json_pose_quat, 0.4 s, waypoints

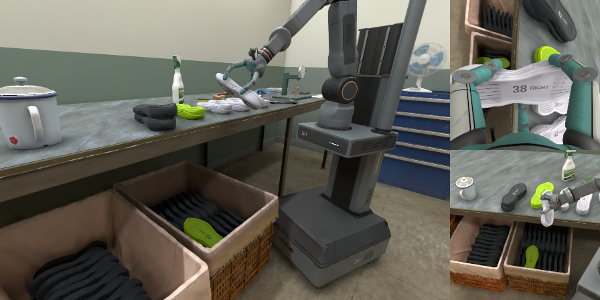R 553 -83 918, 68 -11 -73, 3 -98 18, 97, tips 0 -51 147, 51 21 147, -59 26 147. Camera 991 733 979, -41 -85 -33, -90 43 3
{"arm": {"position": [0.553, -0.083, 0.918], "rotation": [0.079, 0.929, 0.048, 0.360], "gripper": 0.097, "thumb": [0.000, -0.051, 0.147], "index": [0.051, 0.021, 0.147], "middle": [-0.059, 0.026, 0.147]}}

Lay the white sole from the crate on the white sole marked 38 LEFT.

{"arm": {"position": [0.558, -0.256, 0.923], "rotation": [0.053, 0.987, -0.054, 0.140], "gripper": 0.083, "thumb": [0.000, -0.049, 0.148], "index": [0.029, 0.017, 0.145], "middle": [-0.034, 0.019, 0.147]}}
